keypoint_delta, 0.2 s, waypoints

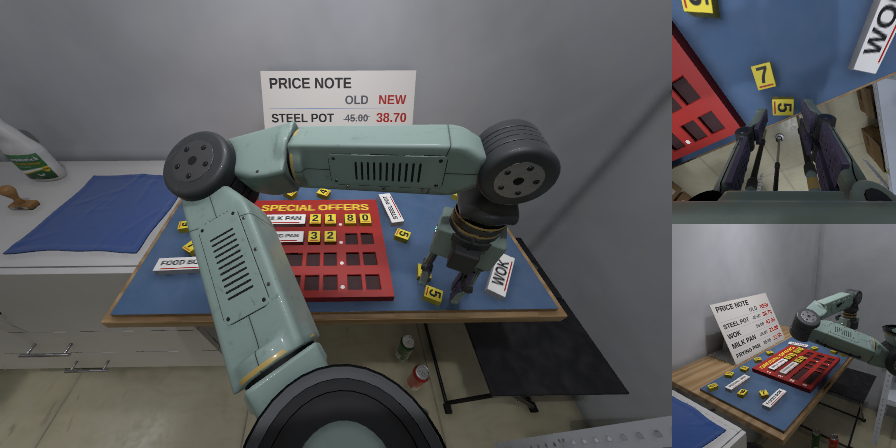R 187 391 235, 0 100 1, 91 0 -42, 42. Base. Head 4 46. Camera 461, 0 72 70, 100 0 0

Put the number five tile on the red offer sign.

R498508501502501499502500500 B500500500
